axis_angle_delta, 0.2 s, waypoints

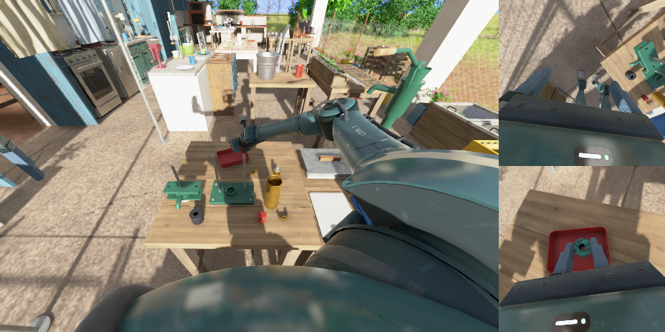R 672 -378 83, 71 -7 -70, -10 -100 -1, 31. L 541 232 329, 0 0 -100, 0 -100 0, 110. Base. Head -35 43. Camera 97 -48 574, 59 -42 -69, -58 -82 0

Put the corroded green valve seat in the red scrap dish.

right position: 1.0 1.9 -3.7; rotation: -0.87 0.46 -0.16 0.4; gripper: 0.0
left position: 0.0 0.0 0.0
base: 0.0 0.0 0.0
